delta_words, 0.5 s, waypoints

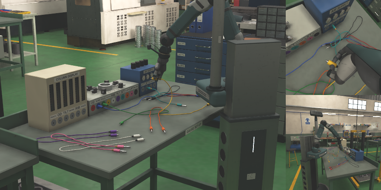R 66 625 2400, -37 79 -49, 23 59 77, 1, tips 18 35 106, 19 55 108, 7 46 63. Base. Camera 767, 0 28 96, 100 0 0

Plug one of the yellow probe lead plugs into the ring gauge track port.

R left 159 down 59 near 90 tipnear 7 cw 21 tipleft 11 close 1t503521485i506477482m500500500 B500500500
